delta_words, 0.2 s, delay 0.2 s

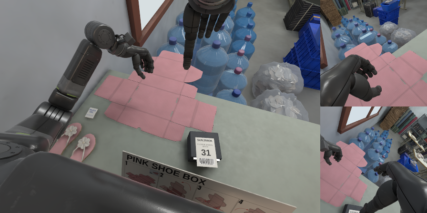R 72 207 298, 0 100 -1, 29 0 96, 96, tips 15 -12 123, 21 106 124, 4 106 125, -13 107 122, -28 104 102. L -55 440 457, 28 92 -27, -57 -6 -82, 30, tips 15 -24 124, 21 -69 125, 4 -70 125, -13 -70 122, -28 -72 109. Base. Head 17 56. Camera 666, 0 83 55, 100 0 0

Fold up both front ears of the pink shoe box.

R right 0 L left 95 down 48 away 6 tipaway 10 ccw 9 tipleft 6 open 1t500499500i500500500m500500499l501500500 B500500500
